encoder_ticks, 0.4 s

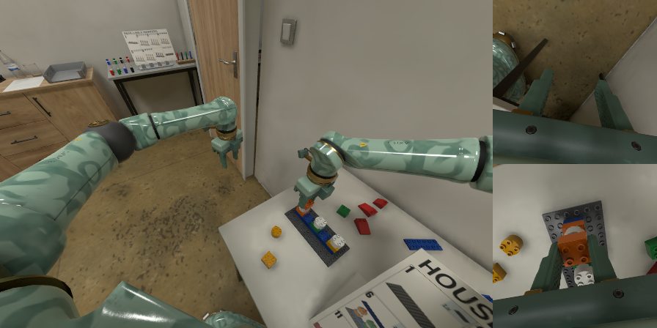R joints 107 17 -115 92 -107 79 0, 502 -64 847, 0 0 -100, 76 -65 0, 31. L joints 86 36 -81 77 111 -106 -36, 588 236 853, 1 0 -100, 94 -34 1, 52. Torso joints 265. Base. Camera 174 26 1301, 66 23 -71, 32 -95 0
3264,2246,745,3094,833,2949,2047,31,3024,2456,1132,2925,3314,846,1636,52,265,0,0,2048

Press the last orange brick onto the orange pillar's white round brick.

3253,2243,742,3087,827,2941,2049,0,3023,2455,1132,2922,3314,846,1634,52,265,0,0,2048
